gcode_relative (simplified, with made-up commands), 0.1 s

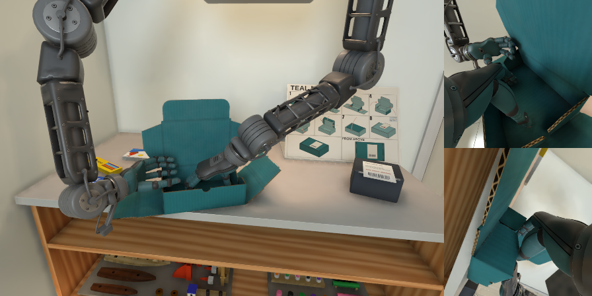R 161 -192 68, -42 90 -7, -91 -42 3, 47, tips 13 26 127, 19 84 129, 4 92 126, -12 99 122. L 129 -97 19, -22 -7 -97, -20 98 -2, 93, tips 15 7 124, 21 -101 126, 4 -100 125, -12 -102 122. Base. Camera 738 14 387, -92 -12 -36, -14 99 2

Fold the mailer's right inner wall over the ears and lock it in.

T1 G91 G1 X-1.1 Y-0.2 Z-0.6 A0.0 B0.0 C0.0 S47.6
T1 M100 (thumb) -0.4 -2.4 1.4
T1 M100 (index) -0.3 1.7 0.1
T1 M100 (middle) 0.0 1.5 1.1
T2 G91 G1 X0.0 Y0.0 Z0.0 A0.0 B0.0 C0.0 S92.9
